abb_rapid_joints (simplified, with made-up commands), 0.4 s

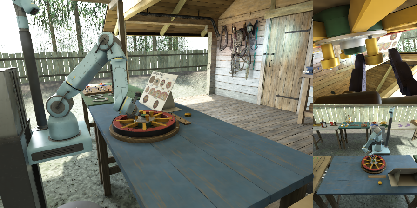R joints 11 39 -41 134 57 100 -16, 439 -138 92, 60 60 -52, -71 71 -1, 34. Torso joints 509. Base. Camera 99 -1087 413, 42 87 -25, 90 -44 -3
MoveAbsJ [11.3,38.9,-41.1,133.6,57.0,100.1,-16.3], v10, fine, tool0;
g_MoveTo 33.8;
Set_torso [508.9];
Set_base [0.0,0.0,0.0];

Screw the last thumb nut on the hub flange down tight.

MoveAbsJ [-1.8,37.3,-52.3,131.8,57.9,87.5,-1.3], v150, fine, tool0;
